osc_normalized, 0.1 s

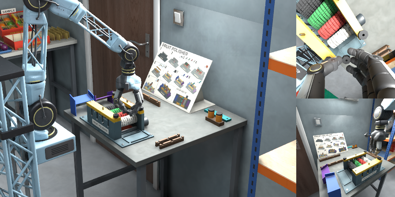R 452 -139 154, 0 -1 -100, 73 -68 0, 22, tips 0 -21 175, 30 14 176, 0 24 179, -30 13 176. Base. Camera -761 -1801 1104, 57 72 -40, 78 -62 0

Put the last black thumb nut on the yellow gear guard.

[-0.013, 0.066, 0.009, 0.003, 0.009, 0.214, 0.90, 0.000, 0.000, 0.000, 0.000, 0.000, 0.000, 0.000, 0.000, 0.000, 0.000, 0.000, 0.000, 0.000, 0.000, 0.000]
